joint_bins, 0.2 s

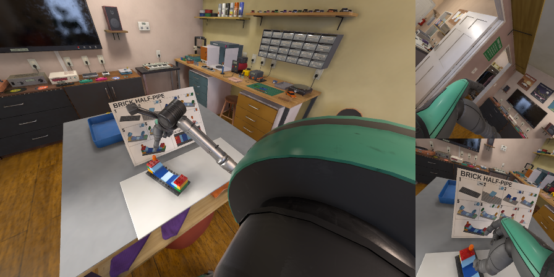R joints 16 31 -1 120 17 -92 58, 507 -300 174, 22 26 -94, 77 -64 0, 39, tips 15 10 125, 15 84 126, 7 43 73, -10 41 65, -21 39 59. L joints -24 12 81 143 95 -53 50, 281 449 426, 84 -54 -2, -53 -82 -22, 96, tips 15 12 123, 21 -106 124, 4 -106 125, -13 -107 122, -28 -104 102. Torso joints 324. Base. Head -51 36. Camera 77 -68 553, 48 -63 -62, -78 -63 4

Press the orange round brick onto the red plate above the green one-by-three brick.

125 130 134 138 132 121 128 105 128 128 128 128 128 128 128 128 128 128 127 128 128 128 128 128 128 128 128 128 128 128 255 128 128 128 128 128 128 128 128 128 128 128 128 128 128 128 128 128 128 128 128 128
